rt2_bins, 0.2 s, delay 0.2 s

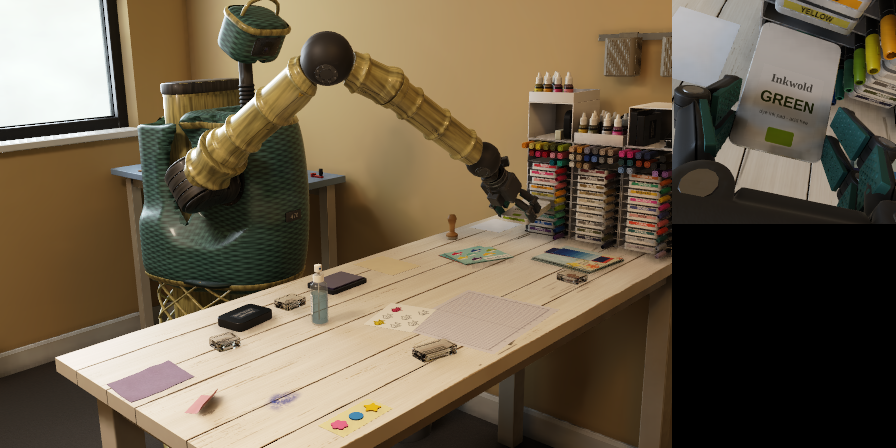R 699 341 90, 9 72 -69, 99 -13 0, 83. Base. Camera 1525 -1451 542, -61 75 -24, 78 62 -3

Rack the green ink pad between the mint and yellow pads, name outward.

0 129 136 128 128 128 128 92 128 128 128
